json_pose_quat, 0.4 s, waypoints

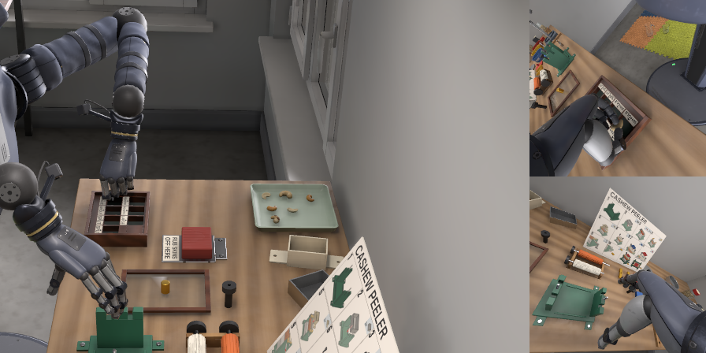R 503 -403 215, 0 0 -100, 100 0 0, 96, tips 15 -12 123, 21 106 124, 4 106 125, -13 107 122, -28 104 102. L 324 161 38, -1 20 -98, -4 98 20, 1, tips 17 -35 106, 19 -56 108, 6 -45 63, -10 -43 56, -22 -42 50. Base. Camera 988 -1451 1121, -17 85 -51, 97 23 6
{"right": {"position": [0.503, -0.403, 0.215], "rotation": [0.000, 0.707, 0.707, -0.002], "gripper": 0.096, "thumb": [0.015, -0.012, 0.123], "index": [0.021, 0.106, 0.124], "middle": [0.004, 0.106, 0.125], "ring": [-0.013, 0.107, 0.122], "little": [-0.028, 0.104, 0.102]}, "left": {"position": [0.324, 0.161, 0.038], "rotation": [0.004, 0.023, -0.994, -0.103], "gripper": 0.001, "thumb": [0.017, -0.035, 0.106], "index": [0.019, -0.056, 0.108], "middle": [0.006, -0.045, 0.063], "ring": [-0.010, -0.043, 0.056], "little": [-0.022, -0.042, 0.050]}, "base": [0.000, 0.000, 0.000]}

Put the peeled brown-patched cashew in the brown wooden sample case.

{"left": {"position": [0.325, 0.161, 0.027], "rotation": [0.005, 0.024, -0.994, -0.103], "gripper": 0.000, "thumb": [0.018, -0.040, 0.104], "index": [0.020, -0.050, 0.105], "little": [-0.021, -0.042, 0.051]}}
